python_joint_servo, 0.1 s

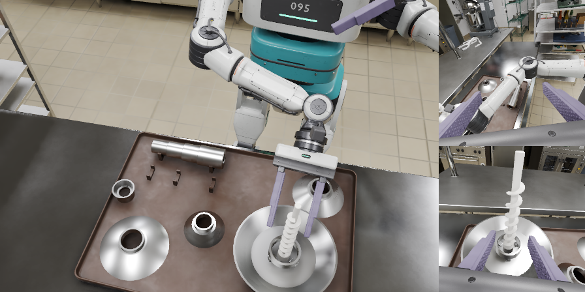R joints 91 -8 -97 68 -146 75 90, 666 107 157, 85 1 -52, -1 -100 -3, 68. L joints 94 45 -22 129 -71 88 34, 307 71 451, 42 -76 -49, -88 -48 -1, 128. Torso joints 360. Camera 1084 94 948, -58 -20 -79, -31 95 -1
right.servo_j([1.585, -0.136, -1.691, 1.195, -2.542, 1.301, 1.572])
right.gripper.move(0.068)
left.servo_j([1.635, 0.787, -0.379, 2.257, -1.246, 1.538, 0.599])
left.gripper.move(0.128)
torso.move(0.360)

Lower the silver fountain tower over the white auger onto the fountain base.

right.servo_j([1.602, -0.073, -1.613, 1.332, -2.466, 1.428, 1.648])
